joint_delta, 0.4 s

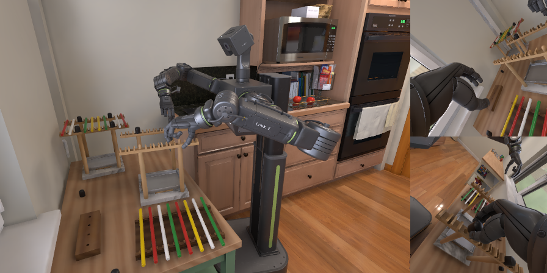R joints 115 41 -105 115 128 -52 -35, 400 -31 302, 0 0 -100, -13 99 0, 17, tips 12 22 105, 20 52 106, 5 52 105, -8 36 47, -18 35 43. L joints 113 112 -91 124 112 -54 -19, 392 392 350, 34 -19 -92, -81 44 -39, 37, tips 12 -15 104, 20 -64 106, 6 -64 105, -8 -34 56, -18 -32 50. Torso joints 699. Base. Camera 416 1066 614, -16 -92 -35, -98 17 -2

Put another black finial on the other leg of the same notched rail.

R473503491507483522494485t501510498i499494498m500495498r500500500l500500500 L500500500500500500500501t500501500i500500499r500500500l500500500 B500500500
